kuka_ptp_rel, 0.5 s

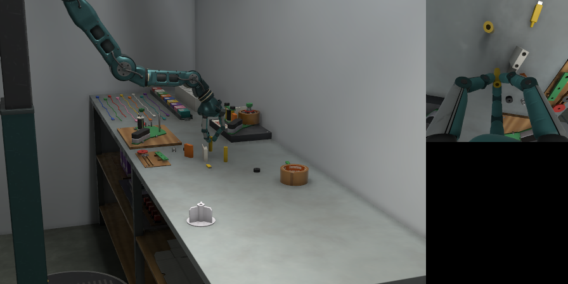R joints 2 26 59 -13 -46 -160, 586 -36 874, 1 -1 -100, -96 28 -1, 9, tips 0 -13 152, 11 6 152, -11 6 152. Torso joints 820. Base. Camera -117 -2298 1526, 29 92 -27, 95 -30 0

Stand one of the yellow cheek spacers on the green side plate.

PTP_REL {A1 -17.04, A2 -5.85, A3 15.50, A4 -3.93, A5 -11.73, A6 5.53}
GRIP(0.0)
